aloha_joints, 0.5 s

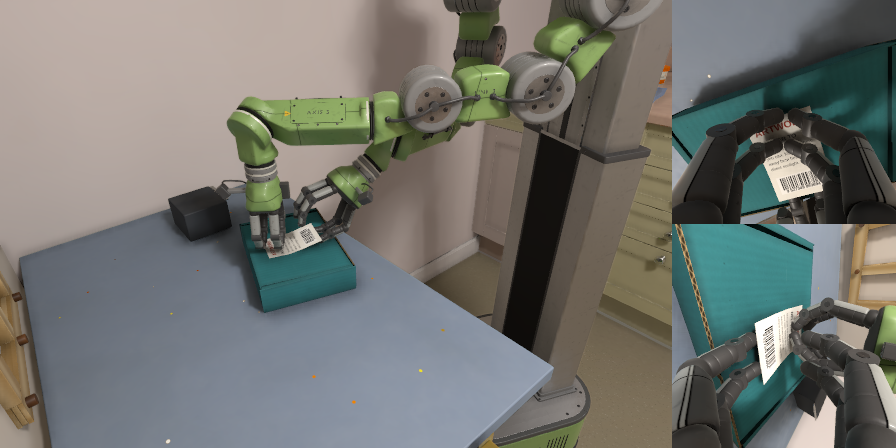R joints -39 -31 64 65 -15 -65 60, 546 37 91, 79 8 -60, 60 5 80, 44, tips 18 -34 147, 18 26 146, -18 26 146, -18 -33 147. L joints -16 32 42 16 36 -110 126, 630 42 67, 1 -1 -100, -26 -97 1, 3, tips 19 11 144, 18 -8 144, -18 -8 144, -18 8 144. Torso joints 734. Base. Camera 658 809 544, -18 -84 -51, -97 24 -6
[-0.271, 0.566, 0.737, 0.287, 0.631, -1.921, 2.203, 0.02, 0.019, 0.011, 0.144, 0.018, -0.008, 0.144, -0.018, -0.008, 0.144, -0.018, 0.008, 0.144, -0.683, -0.537, 1.111, 1.142, -0.263, -1.130, 1.046, 0.35, 0.018, -0.034, 0.147, 0.018, 0.026, 0.146, -0.018, 0.026, 0.146, -0.018, -0.033, 0.147, 0.734, 0.000, 0.000, 0.000]

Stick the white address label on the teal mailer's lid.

[-0.270, 0.579, 0.711, 0.280, 0.622, -1.912, 2.200, 0.20, 0.018, 0.021, 0.148, 0.018, -0.019, 0.147, -0.018, -0.019, 0.147, -0.018, 0.019, 0.147, -0.682, -0.534, 1.111, 1.139, -0.260, -1.132, 1.045, 0.31, 0.018, -0.031, 0.147, 0.018, 0.024, 0.146, -0.018, 0.024, 0.146, -0.018, -0.028, 0.147, 0.734, 0.000, 0.000, 0.001]
